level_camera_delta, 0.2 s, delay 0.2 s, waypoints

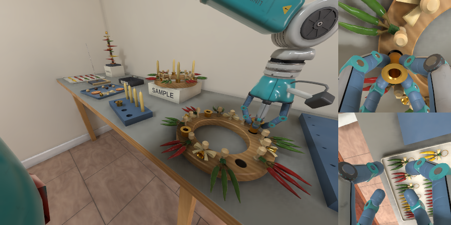R 426 -11 -71, -1 100 -1, 98 1 -18, 40, tips 0 -27 123, 26 0 123, 0 27 123, -27 0 123. L 246 175 265, 2 100 4, -66 4 -75, 19, tips 0 17 123, 16 0 123, 0 -16 123, -15 0 123. Base. Head 38 29. Camera 233, 0 48 88, 100 0 0

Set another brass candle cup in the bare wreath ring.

R500500499500500500501t500500500i500500500m500500500r500500500 L500517500500500500485t500492496i486501493m501512494r514501493 B500500500 E498500
